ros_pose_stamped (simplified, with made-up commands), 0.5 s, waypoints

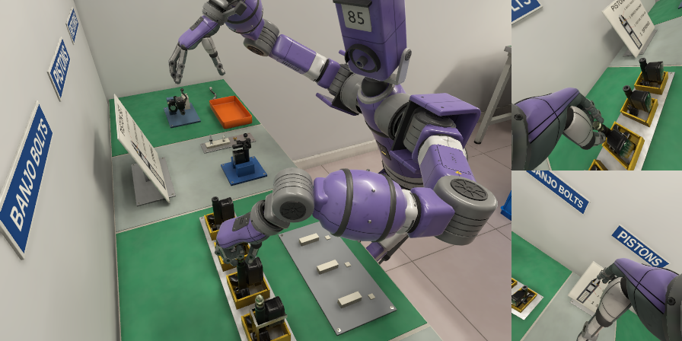R 586 -121 1182, 0 0 -100, 100 0 0, 96, tips 15 -12 123, 21 106 124, 4 106 125, -13 107 122. L 625 287 935, -1 0 -100, -86 50 1, 14, tips 15 -32 125, 25 -63 126, 5 -60 125, -10 -41 57. Base. Camera 733 726 1491, -26 -76 -59, -94 35 -4
right_pose: {position: {x: 0.5860, y: -0.1205, z: 1.1821}, orientation: {x: 0.707, y: 0.707, z: 0.000, w: 0.000}}
right_gripper: {position: 0.0960}
right_thumb: {thumb_x: 0.0149, thumb_y: -0.0120, thumb_z: 0.1231}
right_index: {index_x: 0.0211, index_y: 0.1056, index_z: 0.1242}
right_middle: {middle_x: 0.0039, middle_y: 0.1063, middle_z: 0.1253}
right_ring: {ring_x: -0.0126, ring_y: 0.1067, ring_z: 0.1216}
left_pose: {position: {x: 0.6250, y: 0.2867, z: 0.9347}, orientation: {x: 0.498, y: -0.867, z: -0.004, w: 0.003}}
left_gripper: {position: 0.0143}
left_thumb: {thumb_x: 0.0148, thumb_y: -0.0323, thumb_z: 0.1246}
left_index: {index_x: 0.0246, index_y: -0.0628, index_z: 0.1260}
left_middle: {middle_x: 0.0054, middle_y: -0.0605, middle_z: 0.1250}
left_ring: {ring_x: -0.0098, ring_y: -0.0411, ring_z: 0.0574}
base: {forward: 0.0000, left: 0.0000, turn_left: 0.000}

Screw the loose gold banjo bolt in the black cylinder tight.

right_pose: {position: {x: 0.5862, y: -0.1206, z: 1.1820}, orientation: {x: 0.707, y: 0.707, z: 0.000, w: 0.000}}
left_pose: {position: {x: 0.6247, y: 0.2839, z: 0.9347}, orientation: {x: 0.864, y: -0.504, z: -0.001, w: 0.002}}
left_gripper: {position: 0.0164}
left_thumb: {thumb_x: 0.0148, thumb_y: -0.0309, thumb_z: 0.1245}
left_index: {index_x: 0.0237, index_y: -0.0633, index_z: 0.1252}
left_middle: {middle_x: 0.0065, middle_y: -0.0622, middle_z: 0.1250}
left_ring: {ring_x: -0.0098, ring_y: -0.0402, ring_z: 0.0649}
base: {forward: 0.0000, left: 0.0001, turn_left: 0.000}
